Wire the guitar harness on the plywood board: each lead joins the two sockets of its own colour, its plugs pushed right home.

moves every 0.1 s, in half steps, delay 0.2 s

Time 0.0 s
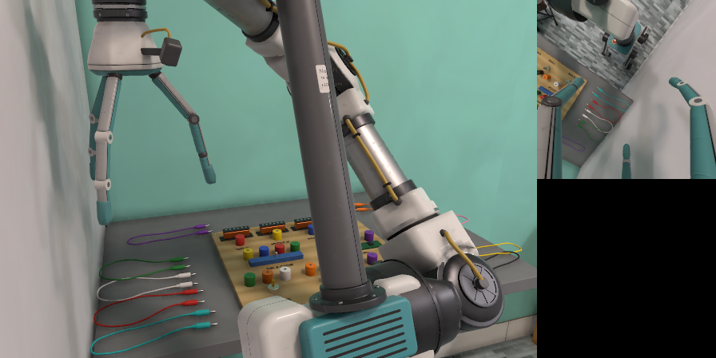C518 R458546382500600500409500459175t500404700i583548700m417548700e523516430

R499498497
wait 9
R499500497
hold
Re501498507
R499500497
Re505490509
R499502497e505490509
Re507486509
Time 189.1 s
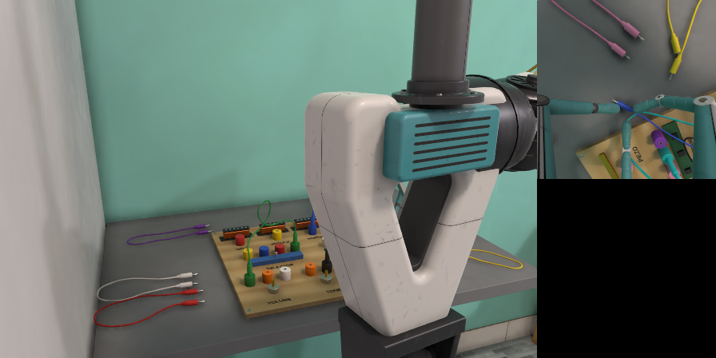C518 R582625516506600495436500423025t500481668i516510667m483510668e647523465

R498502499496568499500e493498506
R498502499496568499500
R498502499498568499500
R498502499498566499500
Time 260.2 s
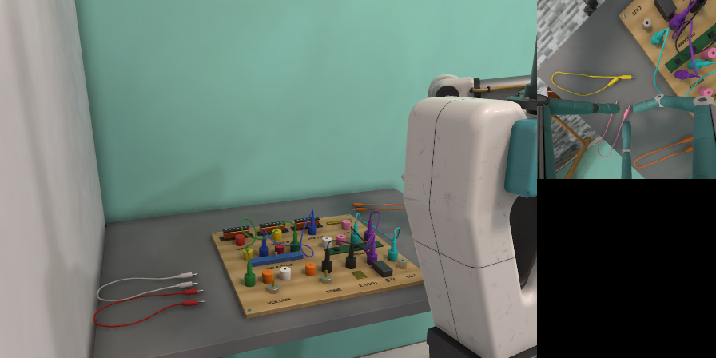C518 R605604504499600499437501578025t500481667i516509668m483510667e677518449

R542580530503486499500
R519572512
R506552502
R501528498
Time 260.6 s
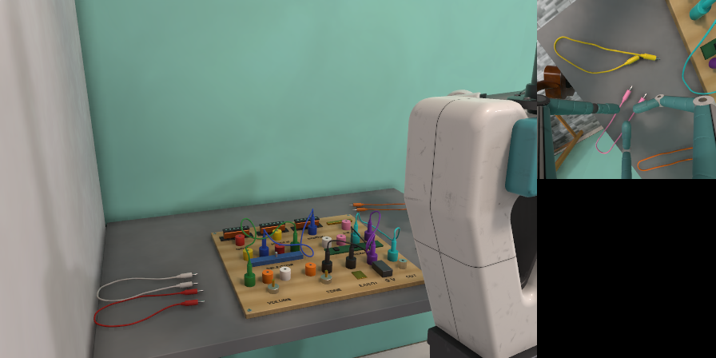C518 R617615512500600499427501569025t500481667i516509668m483510667e680522447

hold
hold
hold
hold
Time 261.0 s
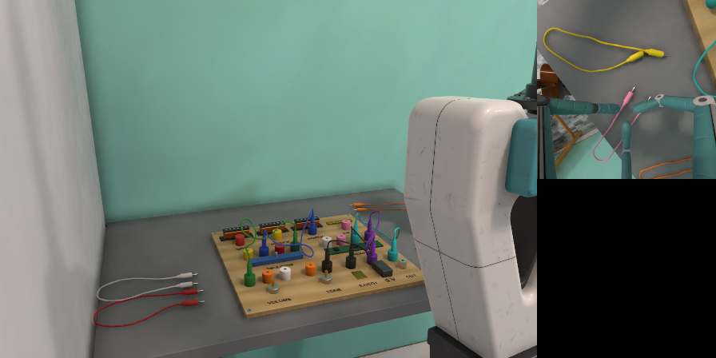C518 R618621512500600499427501568025t500481667i516509668m483510667e679523448

R494508493
R491522490
R486540486500498500500
R486552486
R489552489
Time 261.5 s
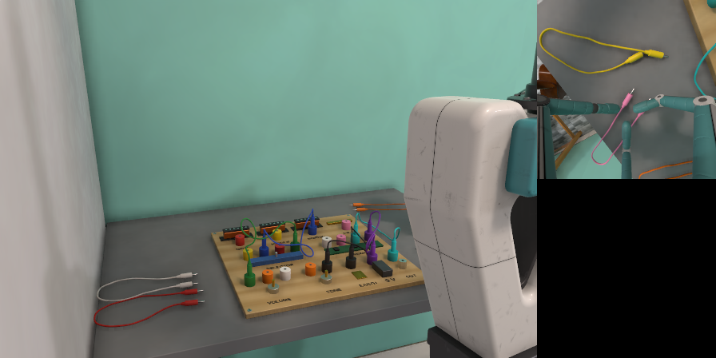C518 R617622512500600499427501569025t500481667i516509668m483510667e679524449

R494546493
R497532497
R500520496
R499508497
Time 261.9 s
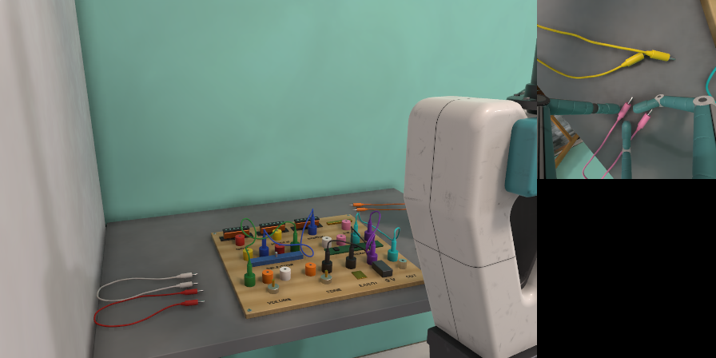C518 R615632511500600499427501568025t500481667i516509668m483510667e677525450

hold
hold
Rt500502500i497499500m502499500
R498502499t500504500i495498500m504497500
Rt500504500i496498500
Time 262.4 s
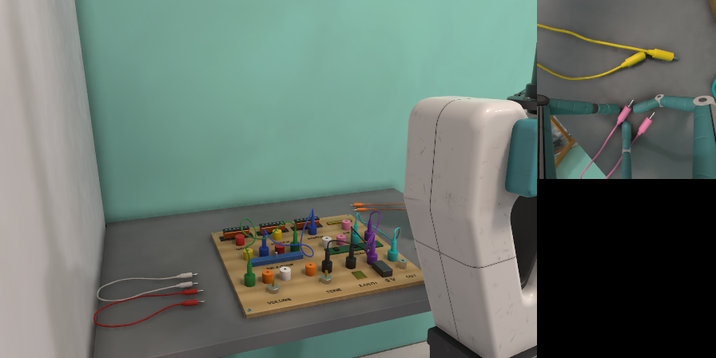C518 R615634510500600499427501568025t500481667i516509668m483510667e676526451

Rt500504501i496497500m504498500
Rt500500501i496497500m504498500
Ri500499500m501500500
Rt500505497i494496496m506496496
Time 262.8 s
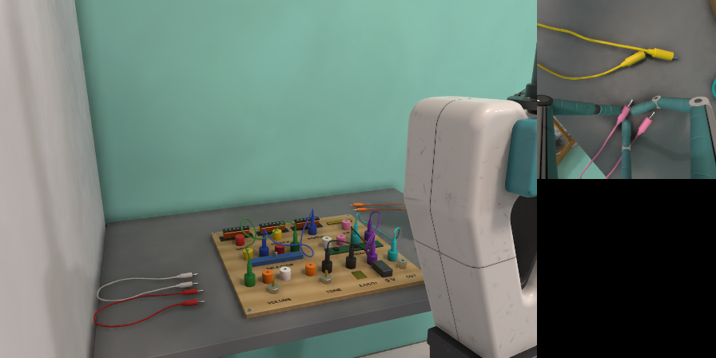C518 R615634511500600499427500568016t500486667i512507667m487507667e676526451

Rt500512493i488493491m512492491
Rt500516490i483490488m516490489
Rt500514492
Rt500514493i488490492m512490492
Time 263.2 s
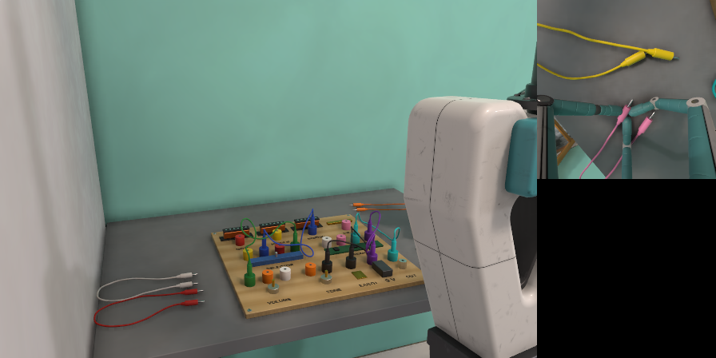C518 R615634511500600499427500568008t500487665i507506665m493506665e676526451

hold
hold
R500484496
R500470496
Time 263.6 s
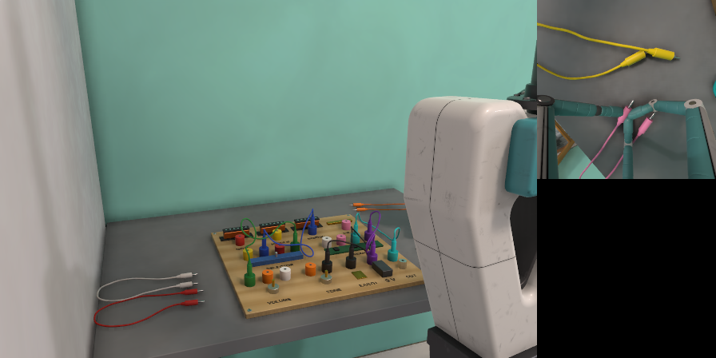C518 R615634511500600499427500568005t500488664i504506665m495506664e676526451

R499440497
R498414499
R496382500
R488364502503500497500
